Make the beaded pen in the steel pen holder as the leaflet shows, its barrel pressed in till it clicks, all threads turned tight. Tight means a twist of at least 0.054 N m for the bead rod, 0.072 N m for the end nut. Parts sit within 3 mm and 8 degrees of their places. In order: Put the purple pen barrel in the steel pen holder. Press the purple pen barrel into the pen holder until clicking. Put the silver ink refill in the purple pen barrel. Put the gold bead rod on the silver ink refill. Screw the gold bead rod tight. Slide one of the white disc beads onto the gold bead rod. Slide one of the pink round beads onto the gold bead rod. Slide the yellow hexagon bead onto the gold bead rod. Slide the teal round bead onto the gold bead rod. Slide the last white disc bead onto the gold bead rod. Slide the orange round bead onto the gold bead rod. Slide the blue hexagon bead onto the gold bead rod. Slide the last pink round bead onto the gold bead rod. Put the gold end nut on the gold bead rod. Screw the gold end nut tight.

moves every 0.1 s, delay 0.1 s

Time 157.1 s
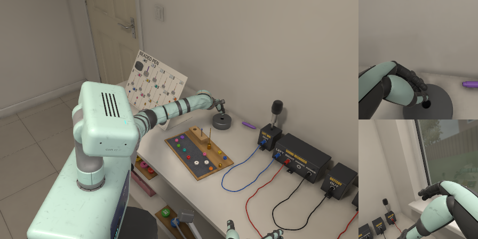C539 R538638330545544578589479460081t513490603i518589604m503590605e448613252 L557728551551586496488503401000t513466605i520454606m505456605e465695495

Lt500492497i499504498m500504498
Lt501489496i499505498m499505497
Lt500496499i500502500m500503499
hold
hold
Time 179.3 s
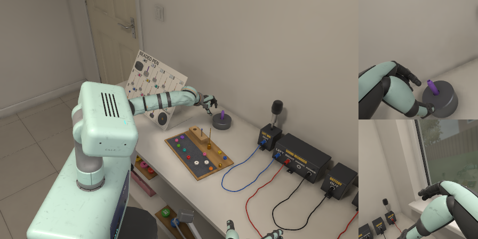C539 R538638330545544578589479460081t513490603i518589604m503590605e448613252 L540715537541591503451524416020t513483605i513439605m505463562e438687498

L471496476489487494500t500498500i500504500
L471497476488487494500i500501500
L471497476488487494500t500494498i500509498m500500499
L471498476488487494500t500498500i500501500m500500501
L474500476489487494500t501492498i501507498m500500499
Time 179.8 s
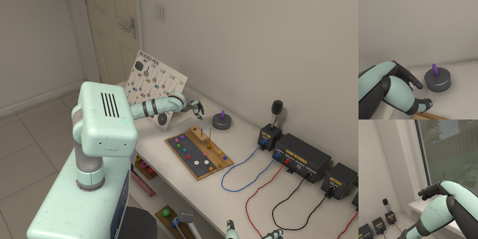C539 R538638330545544578589479460081t513490603i518589604m503590605e448613252 L525714525552585496476509403010t513477604i513446604m505463562e424694491

L479503477490489495500t500501501i500497501m500500501
L491509484493493497500
L502513492i499496501
L505509497
L502503499499500500500
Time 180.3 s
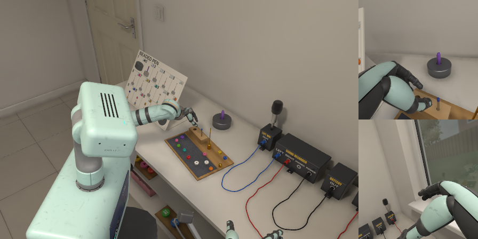C539 R538638330545544578589479460081t513490603i518589604m503590605e448613252 L521718518557582494488501401012t513478605i513443605m505463563e421700486

hold
hold
L503503498
L507509496
L509513496
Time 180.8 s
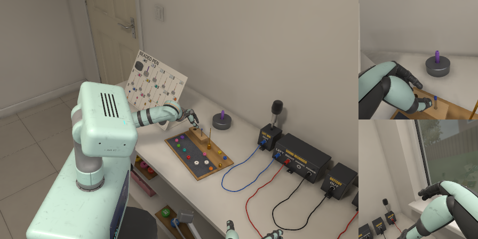C539 R538638330545544578589479460081t513490603i518589604m503590605e448613252 L523721517557582493488500401013t513478605i513443605m505463563e423702486

L509513496
L507510497
L505507498
L502503499
hold
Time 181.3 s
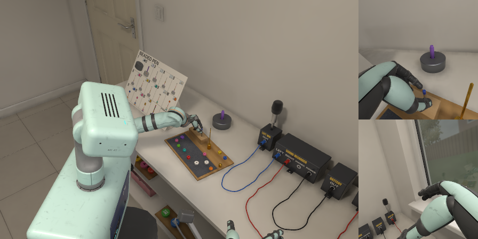C539 R538638330545544578589479460081t513490603i518589604m503590605e448613252 L527727516557582493488500401013t513478605i513443605m505463563e426705485

hold
Lt500495500i500502500
Lt500493500i500505500
hold
Lt500494500i500505500
Li501505500
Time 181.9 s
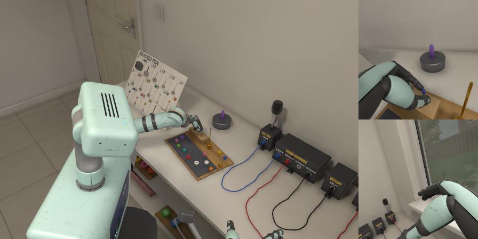C539 R538638330545544578589479460081t513490603i518589604m503590605e448613252 L527727516557582493488500401003t513471605i513448605m505463563e426705485

Li501505500
Lt500496499i501504499m500500499
Lt500499500i500502500
hold
hold
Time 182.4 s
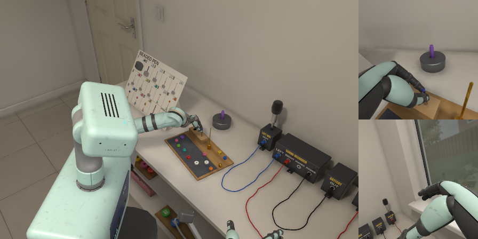C539 R538638330545544578589479460081t513490603i518589604m503590605e448613252 L527727516557582493488500401000t513469605i514452606m505463562e426705485

Li500502500
Lt500499499
hold
L499497499
L499490499e500493505
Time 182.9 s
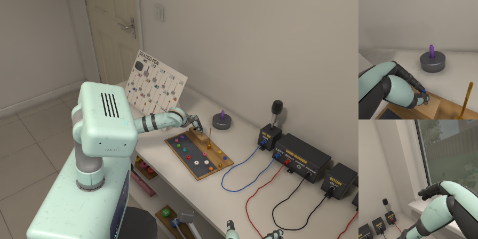C539 R538638330545544578589479460081t513490603i518589604m503590605e448613252 L527726516557582493488500401000t513469604i513453606m505463562e426705485

L499481500
L499475500t499498500i500502499
L500472500
L505474507
L511478516t500498499
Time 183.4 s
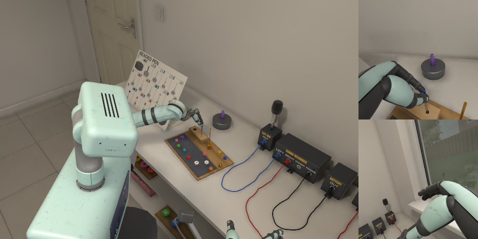C539 R538638330545544578589479460081t513490603i518589604m503590605e448613252 L528715517557582493488500401000t512469605i513453605m505463562e428699490

L518481526
L523482533t501498499
L525482536
L525482536
L523483534t501498500
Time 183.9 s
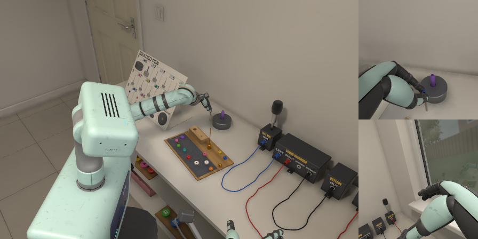C539 R538638330545544578589479460081t513490603i518589604m503590605e448613252 L540706535557582492488499401000t513469604i513453606m505463562e443691497

L520484530
L515488523t500497500
L510491515
L504495507
hold
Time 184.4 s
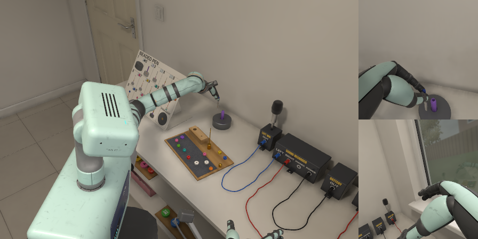C539 R538638330545544578589479460081t513490603i518589604m503590605e448613252 L548701546557582493488500401000t513468605i513453606m505463562e453686500

Li500502499
hold
hold
Lt500498499
L500498500
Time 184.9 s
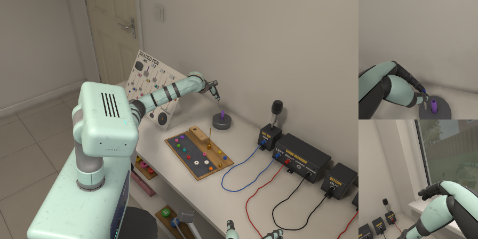C539 R538638330545544578589479460081t513490603i518589604m503590605e448613252 L548701546557582493488500401000t513468605i513452605m505463562e453686500

L506500504499500499500
L512502510497500499500i500503499
L516504512496500499500t501498499
L516504512497500499500
L510505508
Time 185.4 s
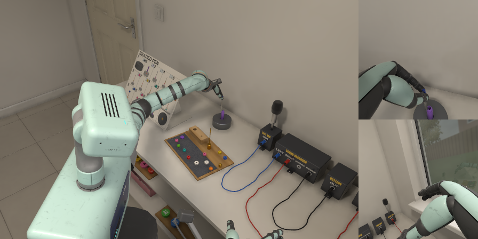C539 R538638330545544578589479460081t513490603i518589604m503590605e448613252 L555703551558581489488495401000t513468604i513453605m505463562e461685500

L503505503
L499505500t500499499i500502499
L498506499t500495499i501505499m500500499
L498508499m500500497
L499510499499500500500
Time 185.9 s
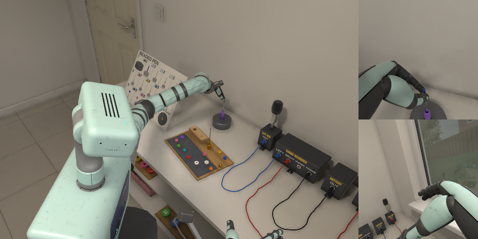C539 R538638330545544578589479460081t513490603i518589604m503590605e448613252 L556708552558581489488495401000t513468604i514453605m505463561e463687499

L499514499t501495498i501505498m500500497
L499518499t500496499i500504499m500500497
L499519499t500497499i500503499m500500498
L499518499
L499517499t501498499i501502499m500500501
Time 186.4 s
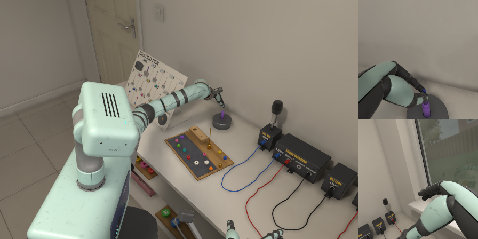C539 R538638330545544578589479460081t513490603i518589604m503590605e448613252 L556718552558581488488494401000t513468604i513453605m505463557e463691497

L499514499
L499507499t501498500i500501500m500500502
Lt500495499i500504499m500500501
Lt500494498i500505498m500500499
Lt501495499
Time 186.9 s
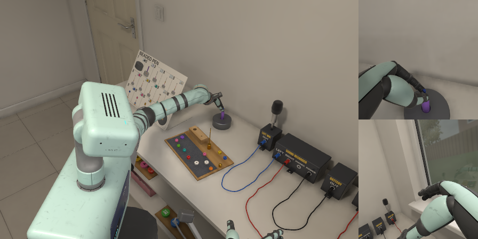C539 R538638330545544578589479460081t513490603i518589604m503590605e448613252 L556723552558581488488494401000t513468604i514453605m505463559e463693497

Lt501497499i501503499
Lt500499500i500501500m500500501
Lt500501500i500499500
Lt500501500i500499500
Lt500502500i500498500
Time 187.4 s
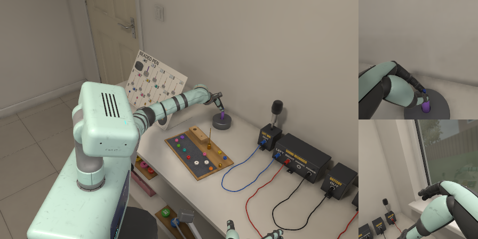C539 R538638330545544578589479460081t513490603i518589604m503590605e448613252 L556723552558581488488494401000t513469605i514452605m505463559e463693497

Lt500503500i499497500
Lt500506500i499494500
Lt500508500i499492500m500500502
hold
Lm500500502
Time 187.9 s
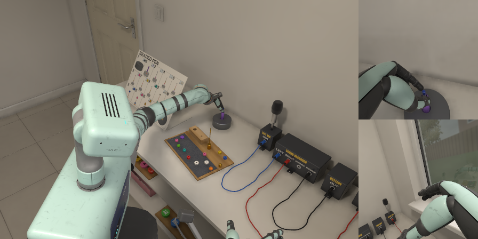C539 R538638330545544578589479460081t513490603i518589604m503590605e448613252 L556723552558581488488494401011t512477605i513445605m505463560e463693497

hold
Lm500500501
L498497499m500500501
L495494500
L492489501
L489484501
L488482501
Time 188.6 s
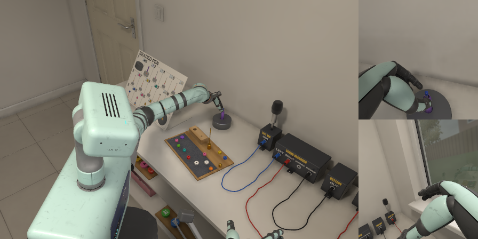C539 R538638330545544578589479460081t513490603i518589604m503590605e448613252 L554720552558581488488494401013t512479605i513443605m506463562e460692498

L490485501e490490504
L492488500e493493503
L495493500e497498501
hold
hold
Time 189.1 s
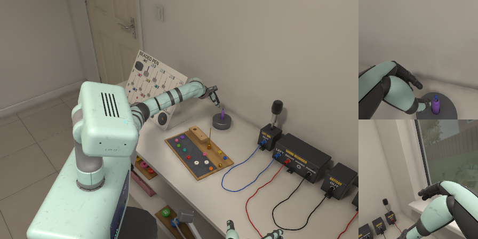C539 R538638330545544578589479460081t513490603i518589604m503590605e448613252 L550715553558581488488494401013t512479605i513443605m506463562e457689499

hold
hold
Lt500503501i500495501m499500504
Lt500513502i500484502m499499517
Lt500523500i505475500m498476537
Lt500526498i505476498m499456537
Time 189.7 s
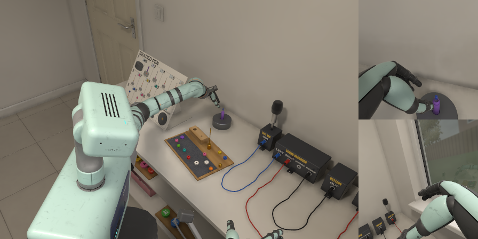C539 R538638330545544578589479460081t513490603i518589604m503590605e448613252 L550715553558581488488494401034t512491606i514427607m504460583e457689499

Lt500520497i505484497m501456523
Li504492498m502469506
Lm502484500
hold
L499497498t500498501i501503501m500503500
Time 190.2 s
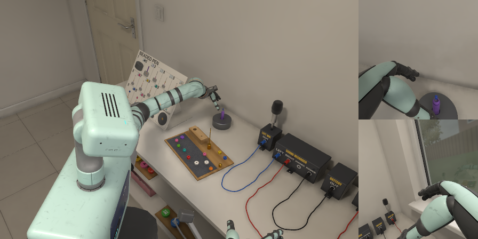C539 R538638330545544578589479460081t513490603i518589604m503590605e448613252 L550715553558581488488494401081t512510603i520412605m506411606e457689499

L496494492501502500500t500492501i500509500m500511499
L492492484502504501500t500488501i500511500m500511500
L486493473502507502500t500489501i500509500m500511500
L482495464502510502500t501491500i500510499m500512500
L480501460502511503500i500511500m500512500
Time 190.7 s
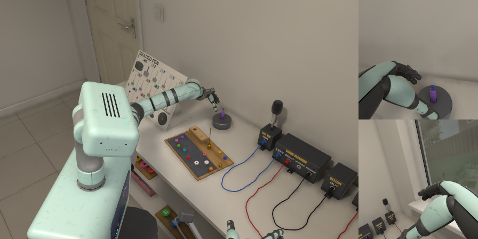C539 R538638330545544578589479460081t513490603i518589604m503590605e448613252 L545713542555582485478497402057t513496606i520427606m506427605e447690498

L480507458502512503500t500497498i500510500m500505500
L480512457502512503500t500493499i500505500m500505500
L480514458502512504500t500499500i500501500m500501500
L481514458502512504500t500495500i500503499m500505499
L481514459502512503500t500498500i500501500m500502500
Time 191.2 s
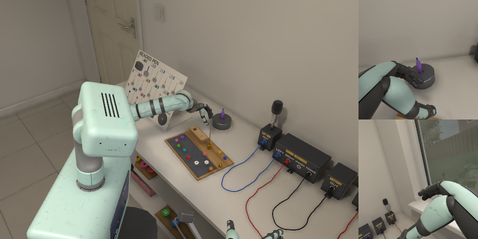C539 R538638330545544578589479460081t513490603i518589604m503590605e448613252 L534720519545587479458500409043t513491604i520436605m505436605e432694494

L485516463501510502500t500495500
L491518469501508502500t500499500
L498517480501505502500t500495500i500503500m500502500
L503513490t500498500i500501500m499500500
L503507496499501500500t500497500i500501500m500501500
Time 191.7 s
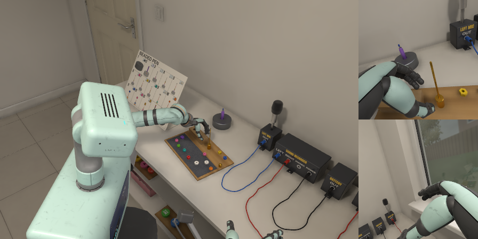C539 R538638330545544578589479460081t513490603i518589604m503590605e448613252 L531729506540589476448501415035t513486604i520438605m505438605e427698490

Li500499500m500499500
hold
Li500499500
L499499499
L502505498
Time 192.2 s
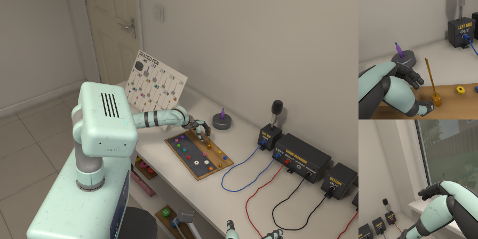C539 R538638330545544578589479460081t513490603i518589604m503590605e448613252 L531730506540588475447500415035t513485604i520437605m505437605e427699490

L506511496
L507515495
L507516495
L506513495
L504509496
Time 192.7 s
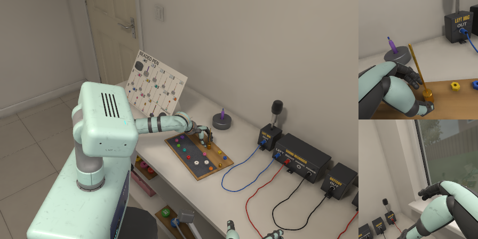C539 R538638330545544578589479460081t513490603i518589604m503590605e448613252 L535738503540588475447500415035t513485604i520437605m505437605e431704487

L501504498
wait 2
Lt500497500i500503500m500503500
Lt500495500i500505500m500505500
Li500505500m500505500
Lt500496500i500505500m500505500
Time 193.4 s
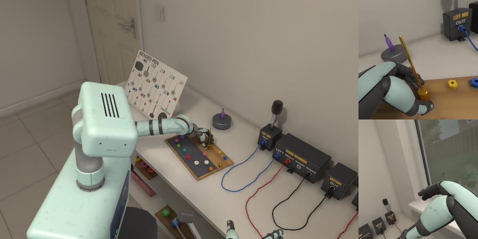C539 R538638330545544578589479460081t513490603i518589604m503590605e448613252 L535740503540588475447500415028t513481604i520441605m505440605e431705487

Lt500496500i500505500m500505500
Lt499496500i500505500m500505500
Lt499496500i500505500m500505500
Lt500496500i500505500m500505500
Lt500495500i500505500m500505500
